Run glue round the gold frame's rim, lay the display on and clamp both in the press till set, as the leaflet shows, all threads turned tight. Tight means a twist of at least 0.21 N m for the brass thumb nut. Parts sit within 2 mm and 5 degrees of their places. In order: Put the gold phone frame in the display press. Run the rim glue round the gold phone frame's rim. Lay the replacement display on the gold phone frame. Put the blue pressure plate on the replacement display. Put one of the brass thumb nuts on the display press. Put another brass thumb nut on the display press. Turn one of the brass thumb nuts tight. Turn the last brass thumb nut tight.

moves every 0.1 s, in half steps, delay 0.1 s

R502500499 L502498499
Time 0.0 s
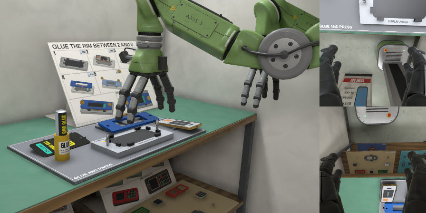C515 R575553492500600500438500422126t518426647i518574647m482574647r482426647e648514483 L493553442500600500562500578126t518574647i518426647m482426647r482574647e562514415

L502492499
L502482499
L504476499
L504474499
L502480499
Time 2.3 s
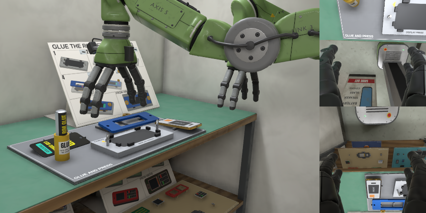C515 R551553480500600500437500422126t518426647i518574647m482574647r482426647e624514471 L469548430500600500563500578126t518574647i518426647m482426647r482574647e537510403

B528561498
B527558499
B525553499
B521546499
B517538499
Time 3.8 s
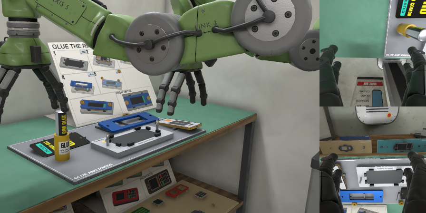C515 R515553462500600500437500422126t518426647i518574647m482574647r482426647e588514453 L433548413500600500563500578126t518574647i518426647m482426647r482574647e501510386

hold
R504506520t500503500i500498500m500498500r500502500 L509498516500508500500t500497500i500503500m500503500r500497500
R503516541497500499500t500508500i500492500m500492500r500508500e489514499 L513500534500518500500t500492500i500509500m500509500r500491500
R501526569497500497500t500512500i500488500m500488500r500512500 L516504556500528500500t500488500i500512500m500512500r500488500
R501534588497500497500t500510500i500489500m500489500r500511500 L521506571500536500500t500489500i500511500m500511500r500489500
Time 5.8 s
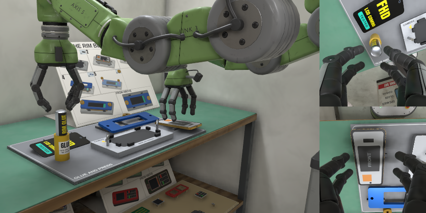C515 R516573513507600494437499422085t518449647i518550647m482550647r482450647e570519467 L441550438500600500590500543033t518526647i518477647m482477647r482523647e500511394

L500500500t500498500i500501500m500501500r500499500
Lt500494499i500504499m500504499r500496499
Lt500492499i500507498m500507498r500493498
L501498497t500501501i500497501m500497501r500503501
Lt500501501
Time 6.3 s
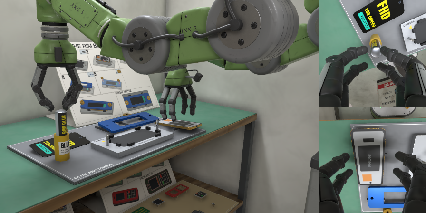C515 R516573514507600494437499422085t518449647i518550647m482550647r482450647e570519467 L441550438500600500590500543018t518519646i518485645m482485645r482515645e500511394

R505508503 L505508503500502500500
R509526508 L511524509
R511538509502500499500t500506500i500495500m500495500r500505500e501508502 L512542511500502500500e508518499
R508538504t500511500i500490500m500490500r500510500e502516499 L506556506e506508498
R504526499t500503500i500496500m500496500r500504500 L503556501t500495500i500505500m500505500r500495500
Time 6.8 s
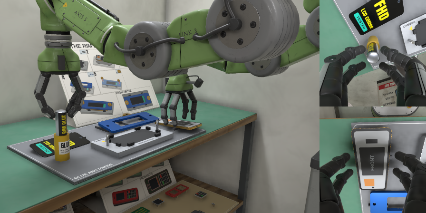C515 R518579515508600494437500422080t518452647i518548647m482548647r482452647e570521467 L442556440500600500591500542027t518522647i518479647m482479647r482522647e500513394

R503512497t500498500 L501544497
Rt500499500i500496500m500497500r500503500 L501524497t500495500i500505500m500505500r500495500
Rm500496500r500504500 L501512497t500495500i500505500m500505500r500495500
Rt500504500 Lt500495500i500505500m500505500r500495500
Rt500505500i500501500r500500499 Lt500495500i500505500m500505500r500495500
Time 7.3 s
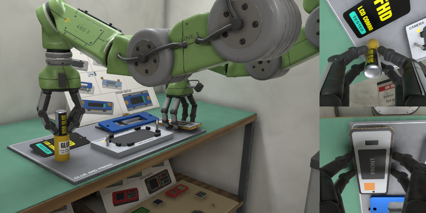C515 R518581515507600494437500422071t518455647i518542647m482543647r482457647e570523466 L442565440500600500591500542014t518515647i518485647m482485647r482515647e502516393

Rt500502500i500496500m500496500r500504500 Lt500495500i500506500m500506500r500494500
Rt500505500i500490499m500490499r500510499 Lt500495500i500506500m500506500r500494500e498520501
Rt500508499i500483497m500484498r500515498 Lt500495500i500506500m500506500r500494500e498520501
Ri500484498 Lt500495500i500506500m500506500r500494500
Rt500508499i500486498 Lt500498499i500504498m500504498r500496498
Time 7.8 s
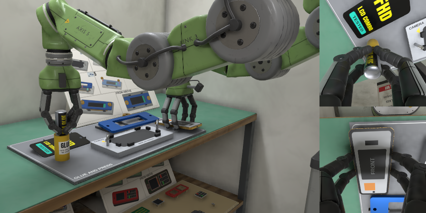C515 R518581515507600494437500422068t518458647i518541647m482542646r482458646e570523466 L442565440500600500591500542000t518508647i518492647m482492647r482508647e502518393

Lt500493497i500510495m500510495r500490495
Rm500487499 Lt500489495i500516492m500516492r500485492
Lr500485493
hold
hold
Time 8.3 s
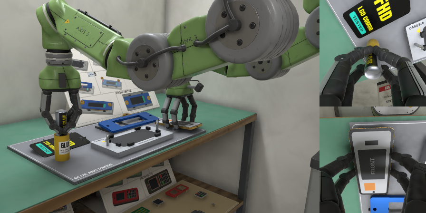C515 R518581515507600494437500422067t518458647i518541647m482542646r482458646e570523466 L442565440500600500591500542000t519505646i518494646m482495646r482506646e502518393

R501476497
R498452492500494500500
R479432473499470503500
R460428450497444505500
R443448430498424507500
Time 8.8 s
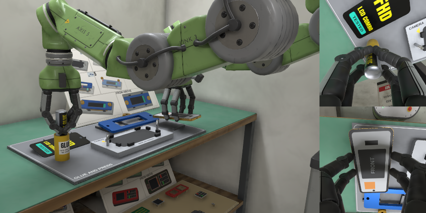C515 R514570510506600495454499411056t518462646i518534646m482535646r482466646e570517465 L442565440500600500591500542000t519505646i518494646m482494646r482506646e502518393

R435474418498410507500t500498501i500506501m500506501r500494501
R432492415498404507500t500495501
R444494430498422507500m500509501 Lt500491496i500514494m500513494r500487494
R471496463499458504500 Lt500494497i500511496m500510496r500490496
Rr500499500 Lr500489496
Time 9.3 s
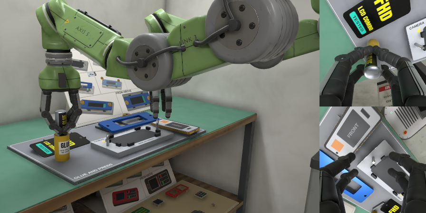C515 R500566493504600498519497402063t518460647i518539647m482540647r482460646e567515462 L442565440500600500591500542000t519506646i518494647m482494646r482506646e502518393

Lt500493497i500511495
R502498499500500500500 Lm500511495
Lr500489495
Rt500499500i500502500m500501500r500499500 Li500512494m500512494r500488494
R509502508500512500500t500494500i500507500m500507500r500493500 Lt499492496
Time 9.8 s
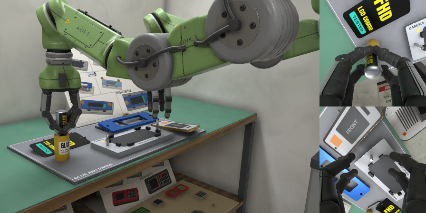C515 R500566493504600498520497402064t518460647i518539647m482540647r482460646e567514462 L442565440500600500591500542000t519506647i518494647m482494647r482506647e502518393

R518504517500528500500t500490500i500511500m500511500r500489500 Lm500513494
R531506532499550498500m500509500
R540506546501568496500 Lt500491496i500513494r500487494
R547508554501578496500r500498500
R547508554501580496500 Lm500514494
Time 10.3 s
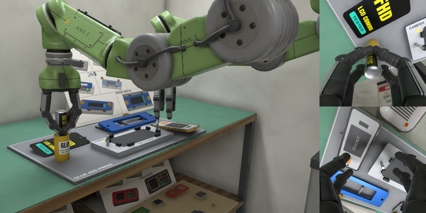C515 R506568500505600496481497402084t518450647i518550647m482550647r482450647e568516463 L442565440500600500591500542000t519506647i518495647m482494647r482505647e502518393

R540516544501566496500
R526524527501544496500 Li500514493m500514493r500486493
R514522512501522496500
Lt500490496
R502500499 Lm500514493
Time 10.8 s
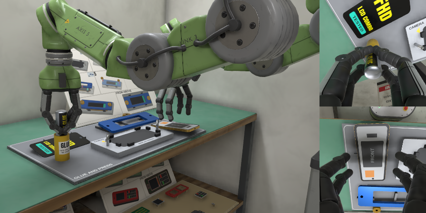C515 R513572508506600494442499419085t518450647i518550647m482550647r482449647e570520465 L442565440500600500591500542000t519506647i518495647m482494647r482506647e502518393

hold
hold
R502508499
R502520499499500498500
R501530497499500496500
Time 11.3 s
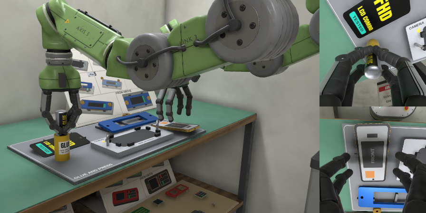C515 R513573509506600494442499419085t518450647i518550647m482550647r482449647e570520465 L442565440500600500591500542000t519506647i518494647m482494647r482506647e502518393

R501534497t500502500i500499500r500501500
R503532497t500506500i500493500m500494500r500507500
R503524497i500490500m500490500r500510500
R503512497t500503500i500495500m500496500r500505500
Rt500501500i500495500m500495500r500505500
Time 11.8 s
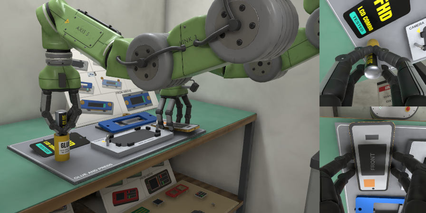C515 R513581508508599493442499419073t518455647i518544647m482544647r482456647e569524465 L442565440500600500591500542000t519506647i518494647m482494647r482506647e502518393

R502500499m500497500r500501500
Rt500501500r500501500
Rt500504500i500501500m500501500r500499500
Rt500501500i500498500m500499500r500502500
Rt500504499i500492499m500493499r500508499
R502484499t500507499i500486498m500486498r500513499
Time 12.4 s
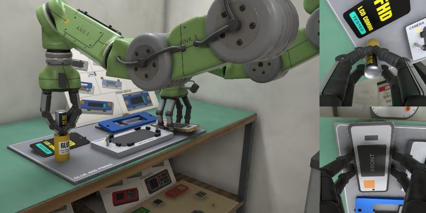C515 R513581508508599494442499419070t518456647i518543647m482543647r482457647e569524465 L442565440500600500591500542000t519506647i518494647m482494647r482506647e502518393

R501462497t500509499i500484498m500484498r500515499
R492436488501486502500i500486499
R478418471499468503500m500487499
R462428454497444505500e487454494 Le498502501
R448458437498422507500t500509499
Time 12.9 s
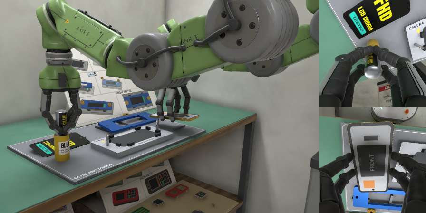C515 R510568505507600495454499411068t518457646i518540646m482541646r482457647e568517464 L442565440500600500591500542000t519506647i518494647m482494647r482506647e502518393

R438488428499410509500
R437504424499408509500
R437508424498408507500
R438510426500408506500
R441516429500408506500
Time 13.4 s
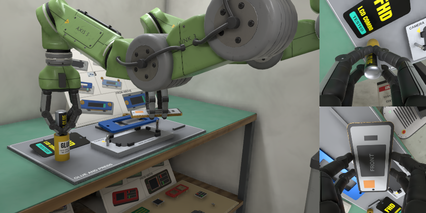C515 R496566488504600498524497403067t518457646i518540647m482541647r482458647e565515462 L442565440500600500591500542000t519506647i518494647m482494647r482506647e502518393

R444522430501412508500
R458532449500436506500
R478542471499466504500
R492534490499488503500
R501516497
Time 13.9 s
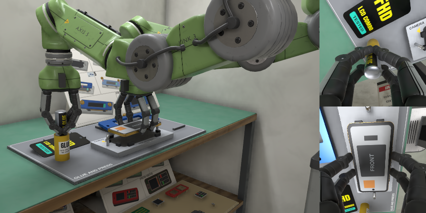C515 R484574474501600500576499435067t518457646i518540647m482541647r482458647e559517459 L442565440500600500591500542000t519506647i518494647m482494647r482506647e502518393

hold
hold
R503502501501502502500
R501506502501502504500
R503512501
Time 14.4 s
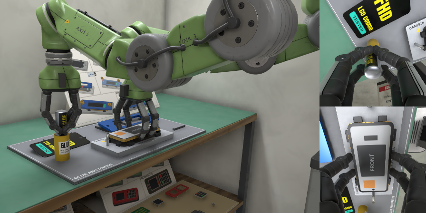C515 R484576474500600500577500436067t518457646i518540647m482541647r482458647e559518459 L442565440500600500591500542000t519506647i518494647m482494647r482506647e502518393

R503512501
R502508499
hold
hold
R502498499499500498500 Lt499493496i500510495m500511495r500490495
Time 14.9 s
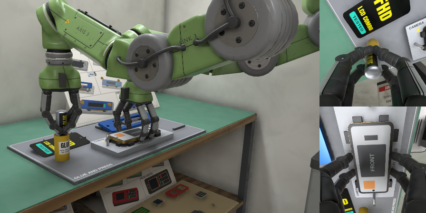C515 R484578474499600500577501436067t518457646i518541647m482541647r482458647e560519459 L442565440500600500591500542000t519506647i518494647m482494647r482506647e501518393

R502494499501500497500
R502490499503500497500
R501490497503500497500 Lt500493497i500511495r500489495
R501496497503500497500
R502502499 Lr500488495
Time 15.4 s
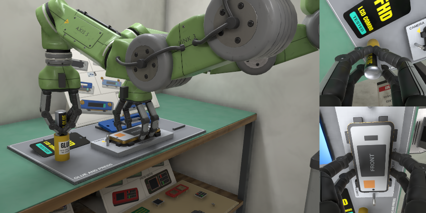C515 R484577474502600502577500436067t518457646i518541647m482541647r482458647e558518459 L442565440500600500591500542000t519506646i518494647m482494647r482506647e502518393

R502506499 Lt500492497i500512495
R502508499 Lm500512495
R502506499
Li500513494m500512494r500487494
Lt499492496m500513494
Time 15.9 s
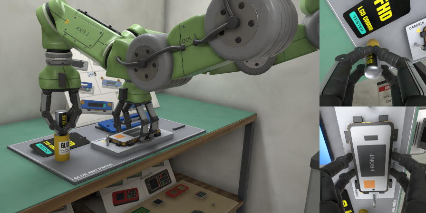C515 R484578474502600502577500436067t518457646i518541647m482541647r482458647e558518459 L442565440500600500591500542000t519506647i518494647m482494647r482506647e502518393

hold
Lt500493497i500511495m500511495r500489495
R502498499 Lt500493497
R503494501498500501500
R503490501
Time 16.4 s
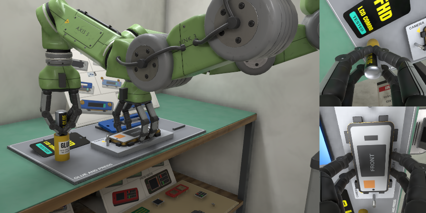C515 R484577474502600502577499436067t518457646i518541647m482541647r482458647e558518459 L442565440500600500591500542000t519506647i518494647m482494647r482506647e501518393

R502490499497500503500
R502496499
R504502499499500503500 Li500512495r500488495
R502508499
R502510499 Lt500492496i500512494m500512494r500488494
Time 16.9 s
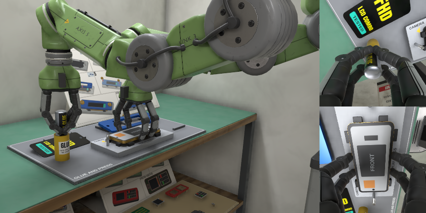C515 R484577474500600500577500436067t518457646i518541647m482541647r482458647e559518459 L442565440500600500591500542000t519506647i518494647m482494647r482506647e502518393

hold
Li500513494r500487494
Lm500513494
hold
Rt500506500i500489499m500489499r500511499 L502496499
Rt500502500i500496500m500496500r500504500 L502480499
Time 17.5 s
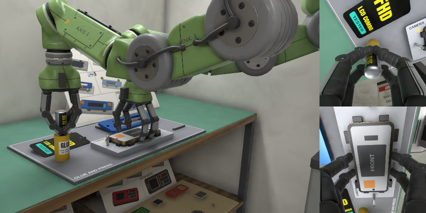C515 R484578474500600500577500436067t518457646i518541647m482541647r482458647e559519459 L442565440500600500591500542000t519506647i518494647m482494647r482506647e501518393

Rt500499500i500501500m500501500r500499500 L502458499t499491496
Rt500499500i500501500m500501500r500499500 L503430501i500514494r500486494
R504500501t500498500i500502500m500502500r500498500 L509414503
R505484503t500497500i500502500m500502500r500497500 L533420517t500490495i500515493m500514493r500485493
R511464507i500503500m500503500r500497500e500496500 L559442531m500515493e517472507
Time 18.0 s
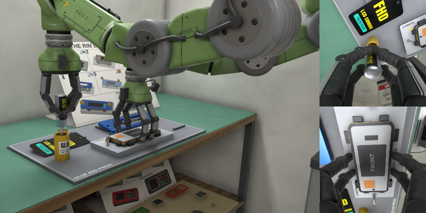C515 R484578474500600500577500436072t518455646i518543647m482543647r482456647e559519459 L443550440500600500591500542000t519506647i518494647m482494647r482506647e502508394

R527450531t500494500i500508500m500508500r500493500e501496502 L579478543e525498505
R550452555m500507500 L588508549
R563458572 L590526551
R570468580 L590530551
R570472585 L590532551
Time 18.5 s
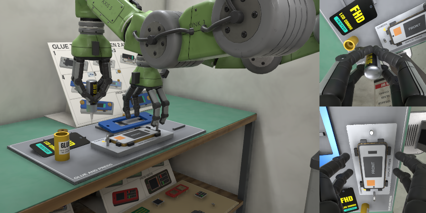C515 R493567486499600500577500436086t518449646i518550647m482551647r482449647e567517461 L463549452499600499591501542000t519505647i518494647m482494647r482506647e509510394

R569472583e525490511 L590532549e523518505
R571472582501498497500 L585530548e520520508
R571474582 L582528545e516518511
R568472581 L567522537
R567474577 L548516524
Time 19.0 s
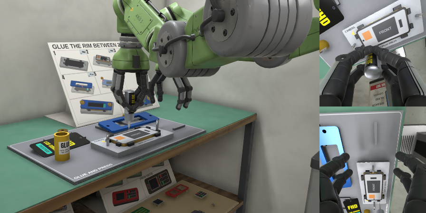C515 R511560507499600500577500437086t518449646i518551647m482551647r482449647e572512463 L485556465499600499591501542000t519505647i518494647m482494647r482506647e514513396

R556478562 L525508513
R540484544
R520492523
hold
hold
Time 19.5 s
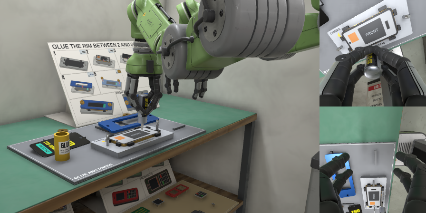C515 R521556520500600500577500437086t518449646i518551647m482551647r482449647e573510465 L489558467500600499591500542000t519505647i518494647m482494647r482506647e515514397

R501498497 L501498497
L501500497
L496506493
L491514486
L489514485
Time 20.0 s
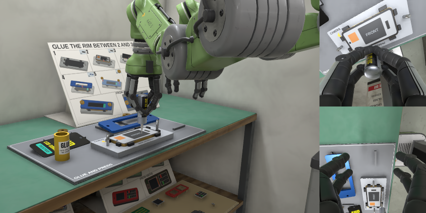C515 R521556520500600500577500437086t518449646i518551647m482551647r482449647e573510465 L489559467500600500591500542000t519505647i518494647m482494647r482506647e515514397

L488512483
L484506478
L480502471
L477498470
L477500470
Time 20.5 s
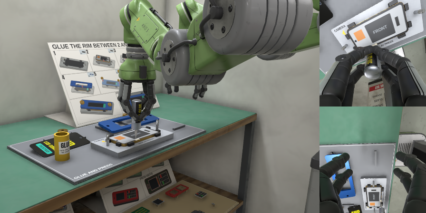C515 R521556520500600500577500437086t518449646i518551647m482551647r482449647e573510465 L485561462500600500591500542000t519505647i518494647m482494647r482506647e515516393

L477500470
L478498471
L482498478
L487498487
L488498496
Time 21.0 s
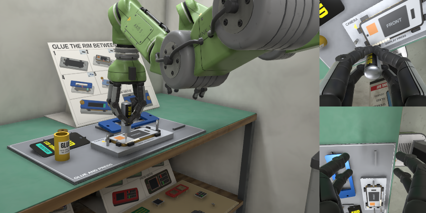C515 R521556520500600500577500437086t518449646i518551647m482551647r482449647e573510465 L479561455500600500591500542000t519505647i518494647m482494647r482506647e515516390

L488498502
L484500509
L480500515
L476498518
L476498518
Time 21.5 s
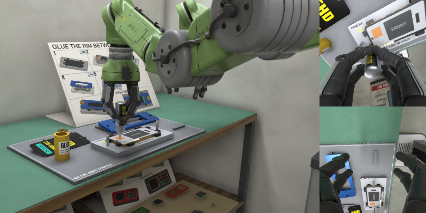C515 R521556520500600500577500437086t518449646i518551647m482551647r482449647e573510465 L474562457500600500591500542000t519505647i518494647m482494647r482506647e512516393

Re500498500 L476498518e483506525
L476498518
L476498518
L476498518
L484498516
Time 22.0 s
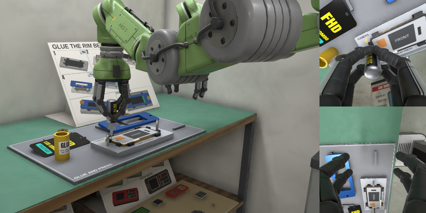C515 R521556520500600500577500437086t518449646i518551647m482551647r482449647e573510465 L468562462500600499591500542000t519505647i518494647m482494647r482506647e508516399

L492498513
L499498511
L506498511
L514498517
L523498524
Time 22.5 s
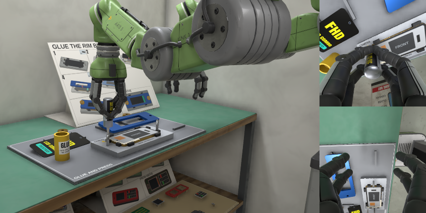C515 R521556520500600500577500437086t518449646i518551647m482551647r482449647e573510465 L466561466500600500591500542000t519505647i518494647m482494647r482506647e506515403

L526500529
L527498531
L526498529
L526498529
L526498529
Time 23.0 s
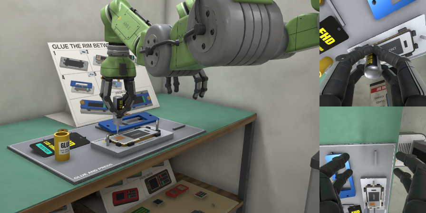C515 R521556520500600500577500437086t518449646i518551647m482551647r482449647e573510465 L472561473500600499591500542000t519505647i518494647m482494647r482506647e507514406

L526498529
L528498529
L528498529
L526498529
Re498498501 L526498529e503502522
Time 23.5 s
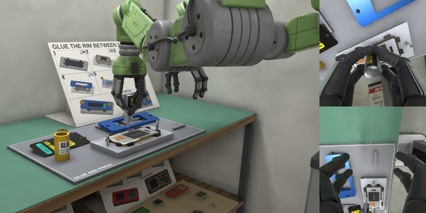C515 R521556520500600500577500437086t518449646i518551647m482551647r482449647e573510465 L479562481500600499591500542000t519505647i518494647m482494647r482506647e508512411

L526498529
L526498529
L526500527
L526498527
L521498518
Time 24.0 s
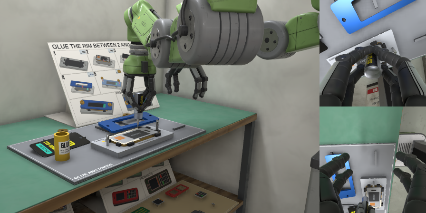C515 R521556520500600500577500437086t518449646i518551647m482551647r482449647e573509465 L486562490500600499591500542000t519505647i518494647m482494647r482506647e509511419

L516498510
L513498500
L513498494
L518498486
L523498480
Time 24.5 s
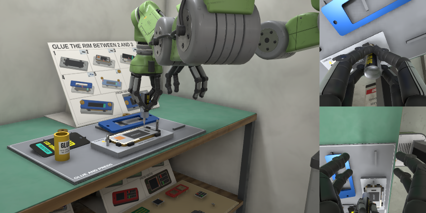C515 R521556520500600500577500437086t518449646i518551647m482551647r482449647e573509465 L490562492500600500591500542000t519505647i518494647m482494647r482506647e511511418

L526498477
L526500477
L524498477
L524500477
L524498477
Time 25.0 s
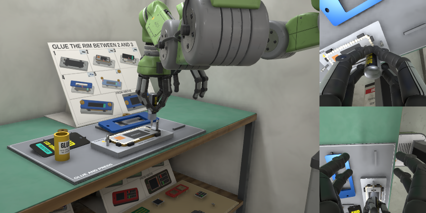C515 R521556520500600500577500437086t518449646i518551647m482551647r482449647e573509465 L496561487500600500591500542000t519505647i518494647m482494647r482506647e514512412

L524498477
L518498479
L511500484
L504498486
L497500484
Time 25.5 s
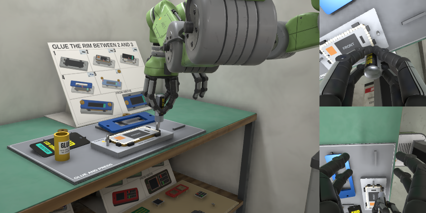C515 R521556520500600500577500437086t518449646i518551647m482551647r482449647e573509465 L501561483500600500591500542000t519505647i518494647m482494647r482506647e516513408

L487500479
L480498471
L477498468
L474500466
L474500466
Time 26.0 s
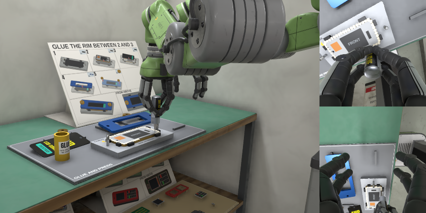C515 R521556520500600500577500437086t518449646i518551647m482551647r482449647e573509465 L497561477500600500591500542000t519505647i518494647m482494647r482506647e515513404

L474498466
L477498468
L477500468
L474500466
L474498466
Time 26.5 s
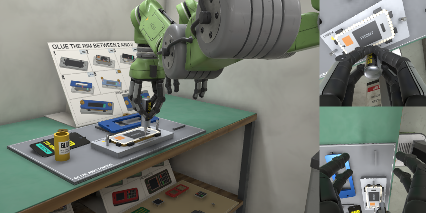C515 R521556520500600500577500437086t518449646i518551647m482551647r482449647e573509465 L491562469500600500591500542000t519505647i518494647m482494647r482506647e515514398

L475498468
L477498468
L480492471e500504487
L484482476e499500492
L483468480e497494497
